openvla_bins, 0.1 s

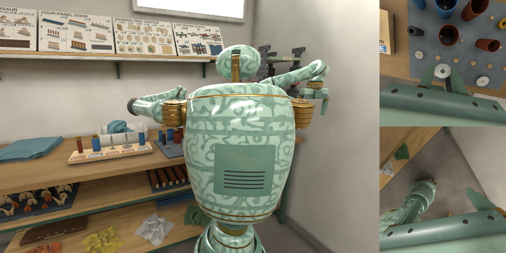R 612 -70 929, 1 97 26, 100 1 -7, 110. L -57 -3 1174, 1 97 26, 93 -10 35, 38. Base. Camera 445, -1 -97 -26

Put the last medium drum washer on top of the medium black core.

128 128 128 128 128 128 255 110 127 123 127 128 128 55 128 128 128
